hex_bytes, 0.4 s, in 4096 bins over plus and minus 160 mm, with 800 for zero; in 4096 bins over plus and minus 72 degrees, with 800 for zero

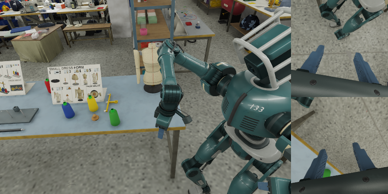R 43 582 481, -12 99 5, -40 0 -92, 54. L 354 551 223, 8 89 44, 98 1 -20, 62. Base. Camera 906, -3 63 77, 100 5 0

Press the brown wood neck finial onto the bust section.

80080080080080080082E8008008008008008006F3B3A92D722
